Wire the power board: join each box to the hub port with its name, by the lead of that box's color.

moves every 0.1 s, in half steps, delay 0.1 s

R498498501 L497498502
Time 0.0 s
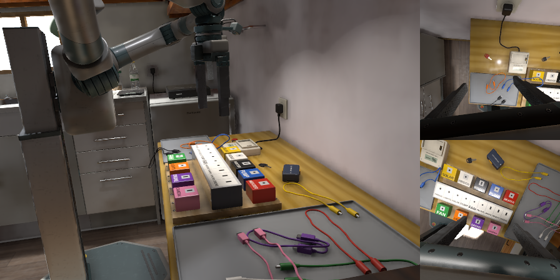C515 R500536462500600500539500408128e433444415 L507529597500600500539500408128e454475662

hold
Re509496499 L498500501e502500499
Re511492498 Le503496501
R496500500e512486497 Le504492502
Re516480495 Le505490504
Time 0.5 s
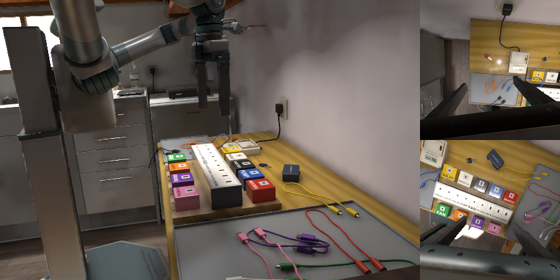C515 R500536462500600500539500408128e433444415 L507529597500600500539500408128e454475663

Re520476495 Le506486506
Re524472493 Le506484506
Re526468494 L497500502e506480506
Re529466494 Le506480506
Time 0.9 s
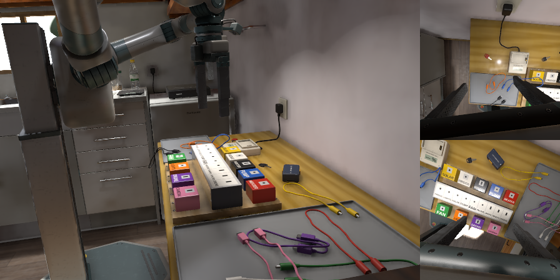C515 R500537462500600500539500408128e435440414 L507529597500600500539500408128e455473663

Re529464494 Le506478506
Re531466493 Le506478506
Re531466493 Le508478505
Re532466495 Le508478505
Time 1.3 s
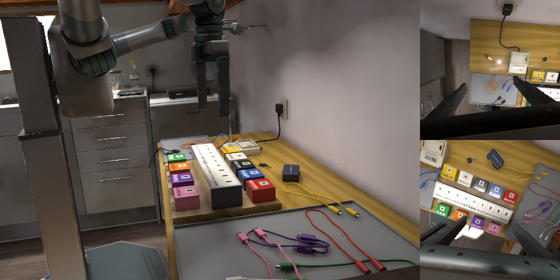C515 R500537461500600500539500408128e439434413 L507529597500600500539500408128e456469665

Re532468495 Le507478503
Re529472494 L496498500e507480503
R498496501e527478495 Le505482501
Re523482496 Le505486501
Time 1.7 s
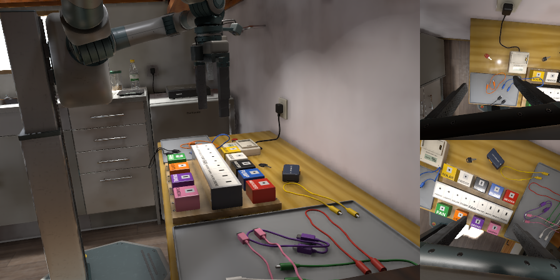C515 R500537461499600500539500408128e443429412 L507529597500600500539500408128e456465666

Re520486495 Le504488500
L498496501
hold
hold
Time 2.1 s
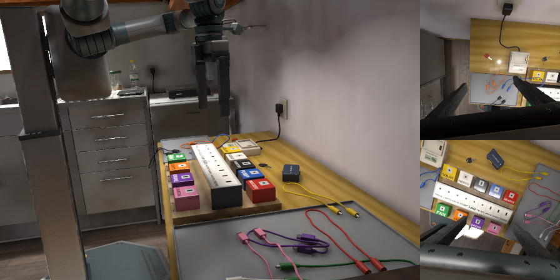C515 R500537462500600500539500408128e446426411 L507529597500600500539500408128e457463666

hold
hold
B499496499
B497488496
B495479493
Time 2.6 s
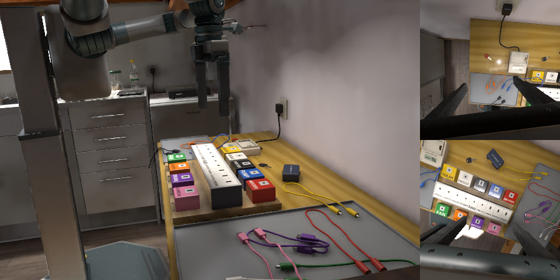C515 R500536461500600500539500408128e446426411 L507529596500600500538500408128e457462665

B492470490
B490461487
B488453484
B486447482
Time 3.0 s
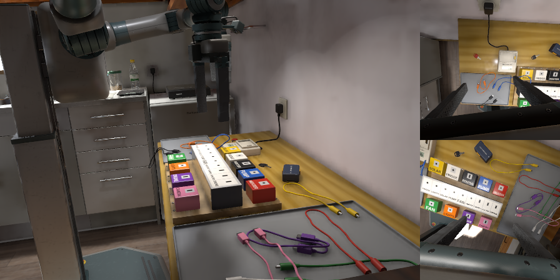C515 R499536443500600500536500407128e444426397 L511529578500600500535500407128e462462651

B484443481
B484439480
R496496500 B483436479
B482434478
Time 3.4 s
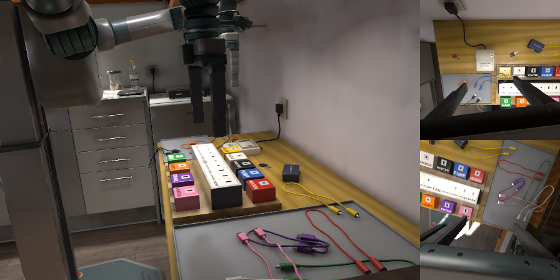C515 R496536410500600500530500405128e439426369 L515529545500600500530500405128e471462622

B482434478
B483436478
B484439479
B485443480
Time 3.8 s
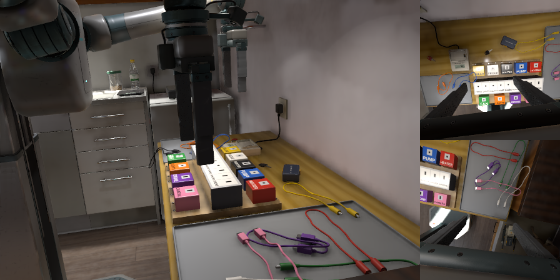C515 R490536374500600500524500403128e430426337 L518529507500600500524500403128e479462587

B487448482
B488455485
B490462487
B492470490
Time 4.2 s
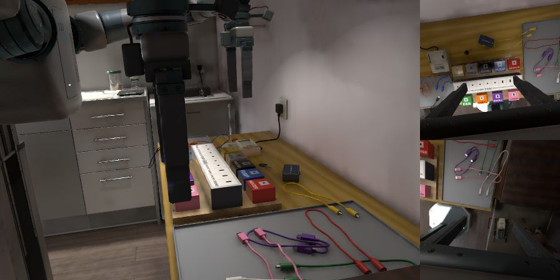C515 R485537347500600500519501402128e423425311 L519529478500600500519500402128e484462559

B495479493
B497488496
hold
hold
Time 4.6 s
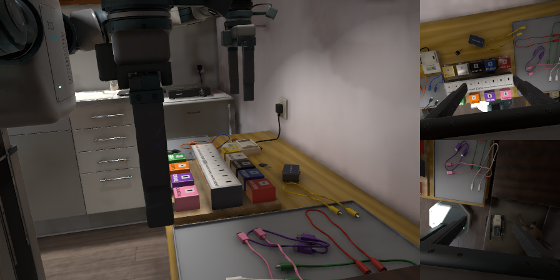C515 R482536337500600500517500402128e419425300 L519529468500600500517500401128e485462547

hold
hold
hold
R503474501509508495492 L484502524500490500495
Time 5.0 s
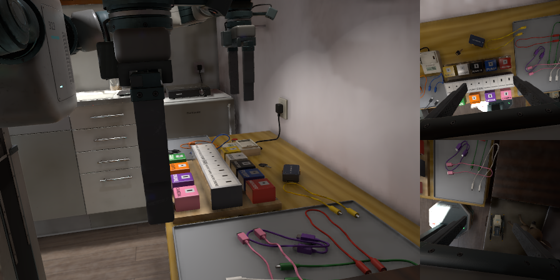C515 R482536338500600500517500402128e418425300 L519529468500600500517500401128e486462547

R514452508517516490460 L468506556500478500488
R540450520529526483460 L450512595500466500500
R566470533537536480460 L437514617500458500493
R585502549543542486469 L432518627500454500500
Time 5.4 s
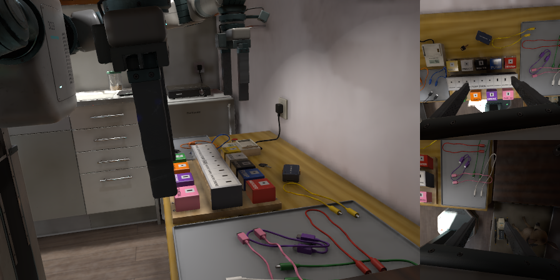C515 R486531339506599510508510401065e413425300 L514530477500600500529500404109e483463553

R592528564546546496495 L430520628500450500492e426508621
R581548584544548511500 L430520628501450502500e417508622
R563558597538546524500 L431518625501452502493e413508612
R541552592530536526500e592612475 L440514606501460502500e423510593
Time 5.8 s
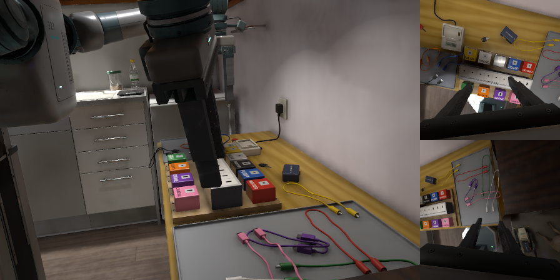C515 R500535350512594532484533407046e418438294 L504533497500600500554500416094e471464573

R525542576522528524500e572606480 L453512584500468500500e435510571
R516532558516522519500 L462508565500476500500e449506551
R514528547513518518500 L467506554501478502500
R513528546513518518500 L468506552501480502493
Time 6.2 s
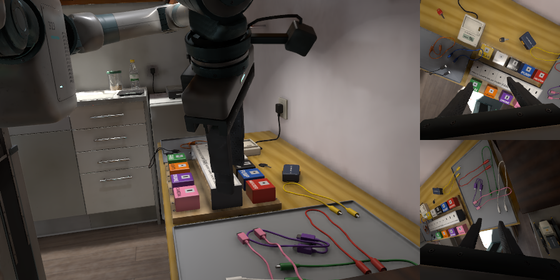C515 R505542362505591541464540416046e431454291 L496535511501600500568499427094e460466587

R514528547513516518500 L469506553501480502500
R514528547511518519500 L468506556500480500500
R514528550511516519500 L468506556500480500500
R515528552511516519500 L468508556500480500500
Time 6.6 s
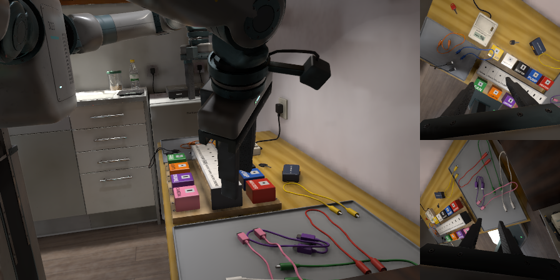C515 R507547369499588547452541423046e439461291 L492537519500600500576500435087e452467593

R516530554512518521500e580470541 L466508560500478500492
R520538565514522527500e595474550 L460510573500472500500
R525546576517526532500e607488557 L454512586500468500493
R530554589519528540500e624504570 L444514601500462500500
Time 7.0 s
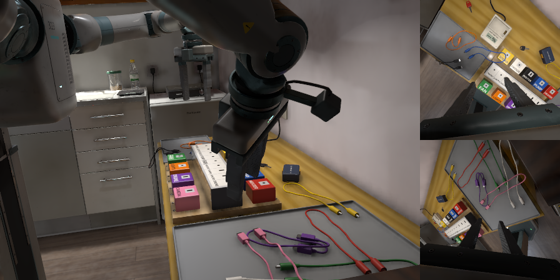C515 R510553378493584553439539431046e452456297 L486538529500600500584500446072e443469600

R535560601519530544500e631528578 L438516611500458500500
R536568607520532549500e632548584 L435516621500454500493
R530564596516530546500e618548584 L431518625500452500500
R518546566512520532500e583534565 L440516606500458500500
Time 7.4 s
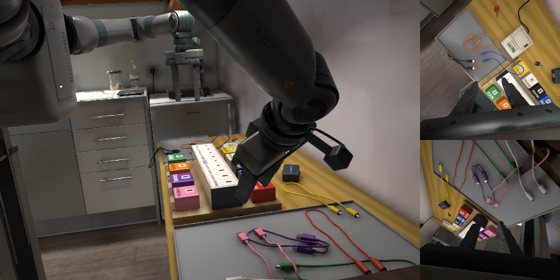C515 R516563394482575563420527446046e472458309 L477541547500600500594500467065e423472610

Re543516537 L459510569
hold
hold
R501498497500502500500
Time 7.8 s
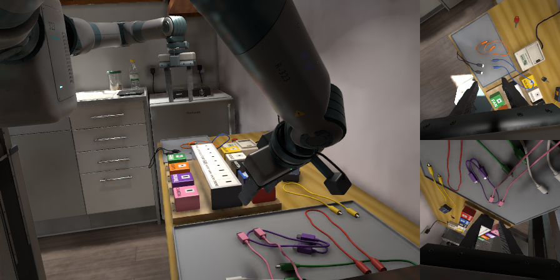C515 R517567400478571568414520452046e482462317 L471543559501600500598499481065e407475615

hold
hold
hold
hold
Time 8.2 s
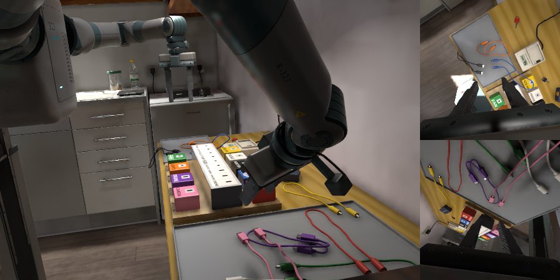C515 R518567400479571568414520453046e482462317 L471543559500600500598500481065e407475615

R497498499 L497496499
R496496500 L496496500
hold
hold
L497498499
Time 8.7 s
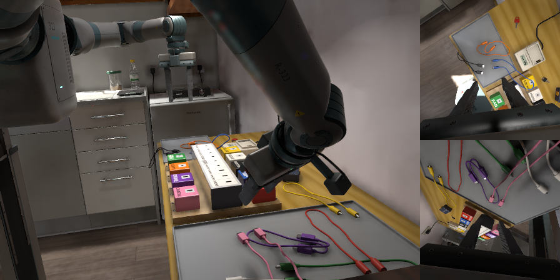C515 R518567400479571568414520453046e481461317 L470542559500600500598500481065e406475615

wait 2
R499498498
R499496494
R501492486499502498500
R502488476499504498500
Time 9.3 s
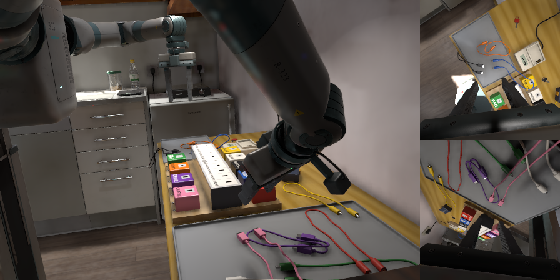C515 R518567400479571568414520453046e481461317 L470542559500600500598500481065e406475615

R503482466499508498500
R503476454499510498500e464498468
R504472444498512497500e453494460
R502470433498512497500e444500454
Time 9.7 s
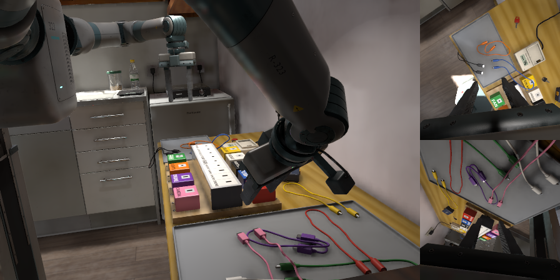C515 R518565395482571568413520456046e477460313 L470542559500600500598500481065e406475615

R500468430498514497500e436498452
R498466427499516498500e426504446
R493468425499518498500
R490470425501518497500
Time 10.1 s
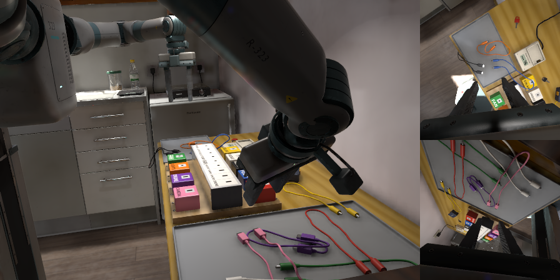C515 R519560384489572568410521462046e467460305 L470542559500600500598500481065e406475615

R485474428503520498500e412530446
R482480434504520500500e411540448
R478486443507520500500e410556451
R478492455507518500500e417566459
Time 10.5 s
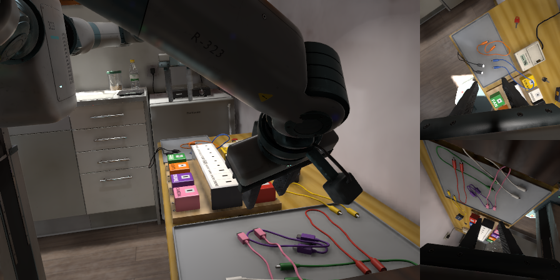C515 R517556372497571570406523473046e452464296 L470542559500600500598500481065e406475615

R476498468510518501500e417576463
R476504479510516501500e428586473
R479508492513514502500e434592479
R482512506513512502500e444598489
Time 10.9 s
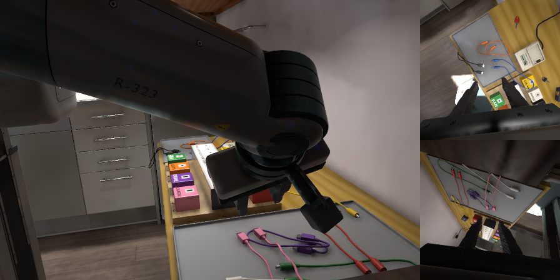C515 R514555366504568573404523484046e438476289 L470542559500600500598500481065e406475615

R485514518514510501500e455600494
R489514532514508501500e467606503
R492514542514504501500e477604509
R498512550514504501500e489604516
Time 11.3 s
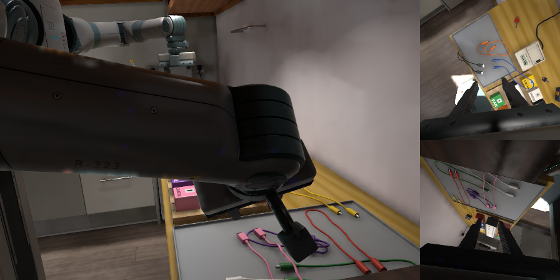C515 R512558367508562578403524492046e429492287 L470542559500600500598500481065e407475615

R501510556513502502500e496600521
R504508558512500500500e504596526
R505504560512498500500e509588527
R507502559509498499500e515580528
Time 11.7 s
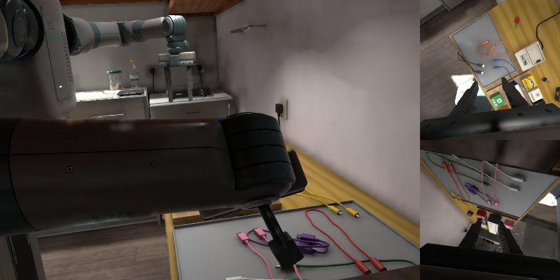C515 R512560375509556582403523495046e428508290 L470542559500600500598500481065e407475615

R507500554509498499500e516568527
R507498547507498500500e515558526
R505498539506498499500e516546523
R505498532e513536518
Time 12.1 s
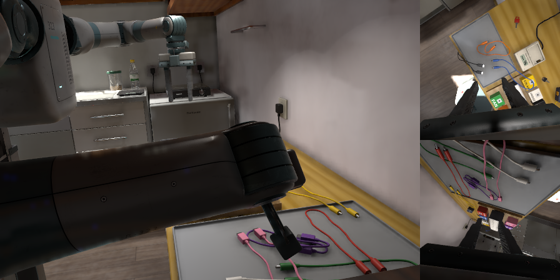C515 R514560384508552585403524495046e430520294 L470542559500600500598500481065e407475615

R503498524
R501498513502500499500
hold
hold
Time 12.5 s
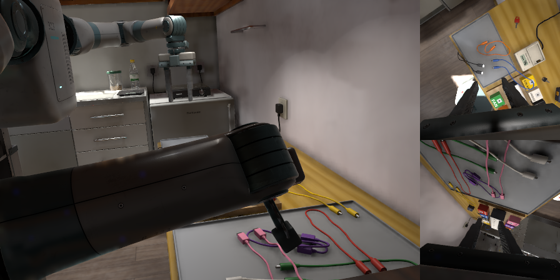C515 R514560389508550586403524495046e431524296 L470542559500600500598500481065e407475615

hold
R504514519496492505500 L494476506
R509534539493486511500 L489458516
R518556561488476519500 L476454545
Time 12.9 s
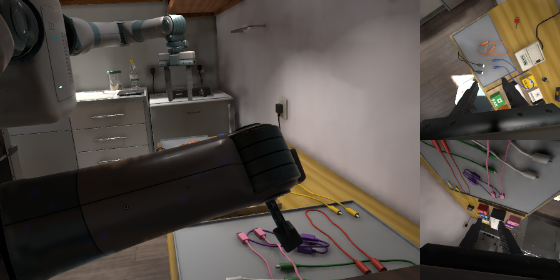C515 R515561390506551586403523493046e432525297 L470541559500600500598500481065e406475615

R525570576486472523500 L463466574
R525584581484468524500 L447482599
R521592578484466524500 L439494609501500502490
R513590557486470520500 L442518605
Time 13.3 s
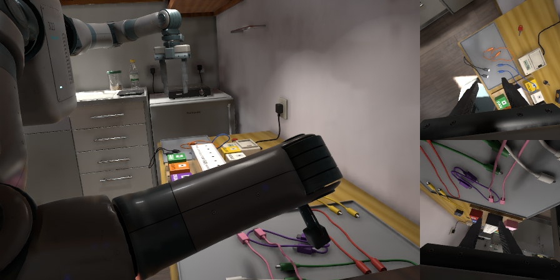C515 R519573402486556582403510477046e448535309 L464536570500600500598500481065e395475617

R506580534489476516500 L448540592501500502486
R503554512 L462558565
R499530503496494505500 L478562537
L489546513
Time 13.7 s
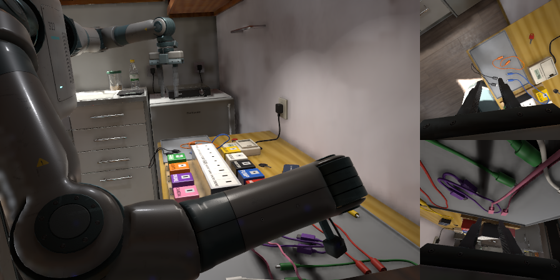C515 R520585408471558576407500464046e461542323 L457542585500600500598500481045e379480617

hold
hold
hold
hold
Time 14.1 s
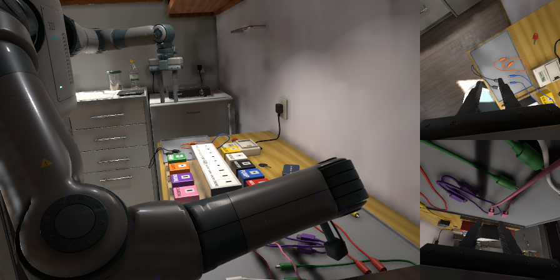C515 R520586408470559575407499464046e462543324 L456547586499600500598501481045e377481617

hold
hold
hold
R501500497
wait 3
R499514498500500500479
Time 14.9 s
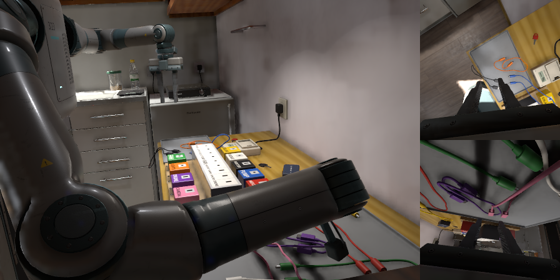C515 R521586407470559575407499464046e462543324 L456547586499600500598501481045e377481617

R499528498499502498500
R499538498
R499536498
R499526498
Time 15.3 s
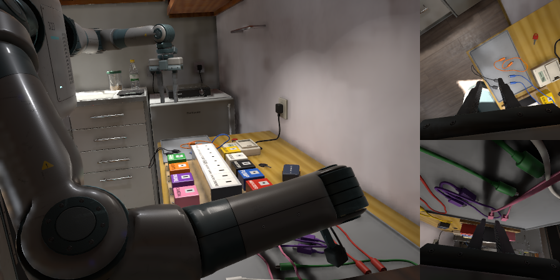C515 R521590407471559575407499464025e462544324 L456547586499600500598501481045e377481617

hold
hold
hold
R497498499500500500475
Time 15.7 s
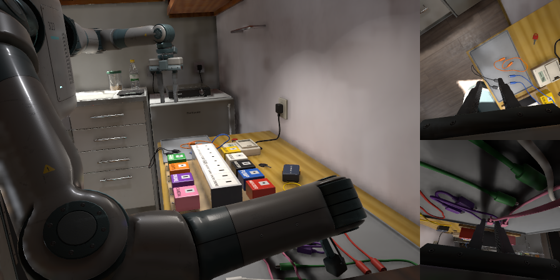C515 R521593407471559575406500465025e461545325 L456547586499600500598501481045e377481617

hold
hold
hold
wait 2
R498478504502494492500
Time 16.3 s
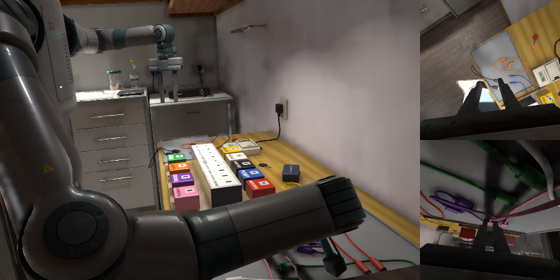C515 R521593407471559575406499465015e461545325 L456547586499600500598501481045e377481617

R496456512504488484500
R493442523507478468500
R488440531511468456500
R485442537513462448500
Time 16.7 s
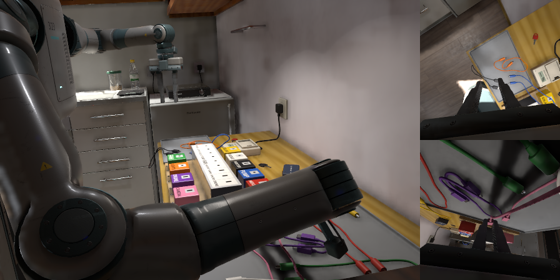C515 R520587409472561574410510458015e461544324 L456547585499600500598501481045e377481617

R484444540514458445500
R485444541514458445500
R485444541514456445500
R485446541513456443500
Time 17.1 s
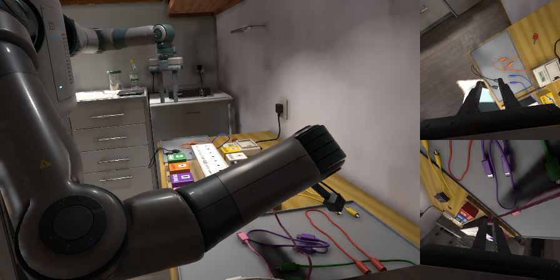C515 R518578416474564573429539441015e462543324 L456547586499600500598501481045e377481617

R484444540513456443500
R484444540512456446500
R485444541512454446500
R485444541512454446500
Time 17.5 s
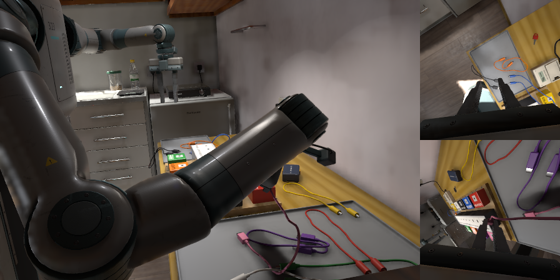C515 R516570423477567571461560431015e464542325 L456547586499600500598501481045e377481617

R485446541510454447500
R485444541510454447500
R484444540510452447500
R483444543510452447500
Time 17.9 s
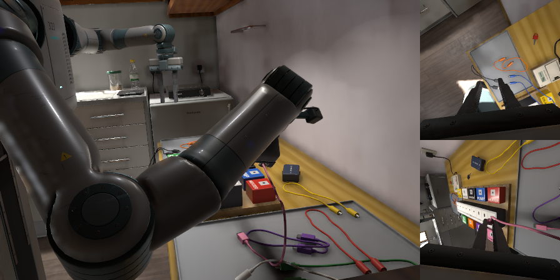C515 R514561429479569569499571429015e468542328 L456547586499600500598501481045e377481617

R482444541509452448500
R485444541508452447500
R484444540508450447500
R485444541509450448500
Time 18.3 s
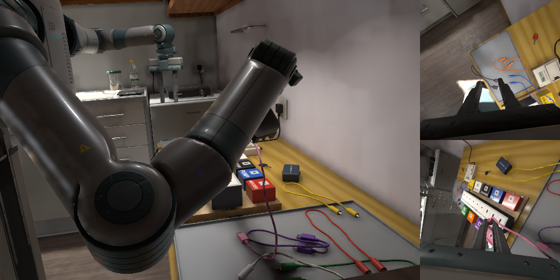C515 R511552436481572567539568438015e473540332 L456547586499600500598501481045e377481617

R484446540507450449500
R484446540507450449500
R484444540507448449500
R485444541505448450500
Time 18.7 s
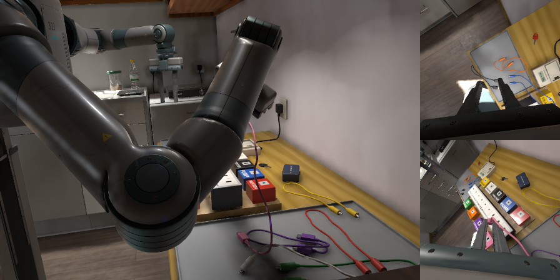C515 R509544443484574565572554456015e480538337 L456547586499600500598501481045e377481617

R484444540505448450500
R485444541503448451500
R484444540503448451500
R484444540503448451500
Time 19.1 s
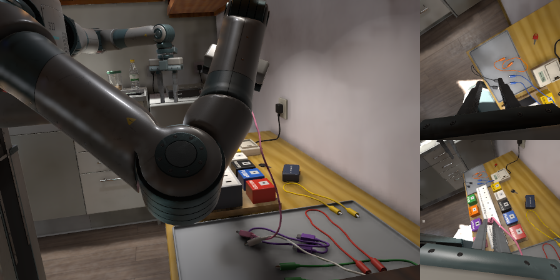C515 R507535450486577562593532481015e487534344 L456547586499600500598501481045e377481617

R484446540505448453500
R486452534503454459500
R489460528504462467500
R493474516502476480500
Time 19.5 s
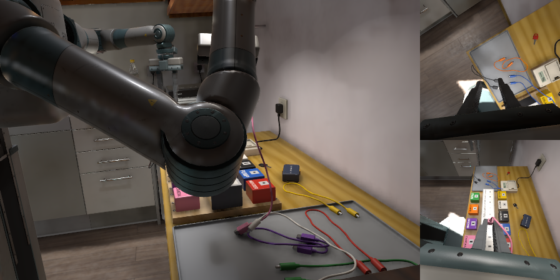C515 R505527457489579560599507509015e495528352 L456547586499600500598501481045e377481617

hold
hold
R496498498501498497500
hold
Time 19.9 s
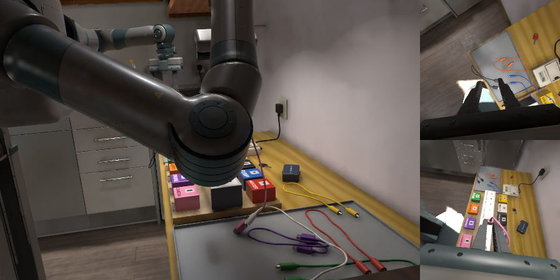C515 R504525458489579560599501517015e497526355 L456547586499600500598501481045e377481617

hold
R499498498
R496496493
R485486474
R470474453e489488467
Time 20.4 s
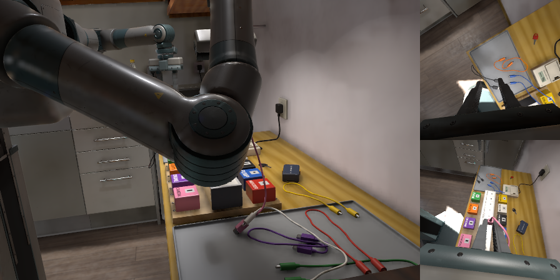C515 R504525458490579560599500517015e497526355 L456547586500600500598501481045e377481617

R456462431e483486452
R447458420e479478442
R444454415
R444454415
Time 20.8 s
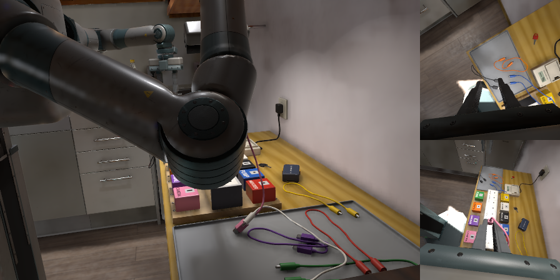C515 R499520449490579560599500517015e495524347 L456547586499600500598501481045e377480617

R444454415
R442454416
R448458421
R454464432
